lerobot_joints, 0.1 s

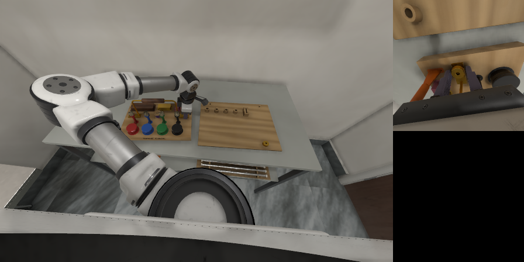R joints -62 108 105 114 90 71 34, 713 97 60, 12 14 -98, -99 -9 -13, 35. Torso joints 579. Base. Head 4 56. Camera 241 5 599, 56 4 -83, 7 -100 0
{"j1.pos": -62.2, "j2.pos": 107.8, "j3.pos": 105.4, "j4.pos": 113.8, "j5.pos": 90.2, "j6.pos": 71.1, "j7.pos": 33.5, "grip.pos": 31, "t1.pos": 579.5, "forward.pos": 0.0, "left.pos": 0.0, "turn_left.pos": 0.0, "pan.pos": 3.9, "tilt.pos": 56.0}

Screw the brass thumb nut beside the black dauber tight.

{"j1.pos": -62.3, "j2.pos": 107.4, "j3.pos": 105.1, "j4.pos": 113.6, "j5.pos": 90.1, "j6.pos": 71.6, "j7.pos": 6.3, "grip.pos": 31, "t1.pos": 579.1, "forward.pos": -0.1, "left.pos": 0.0, "turn_left.pos": 0.0, "pan.pos": 3.9, "tilt.pos": 56.0}
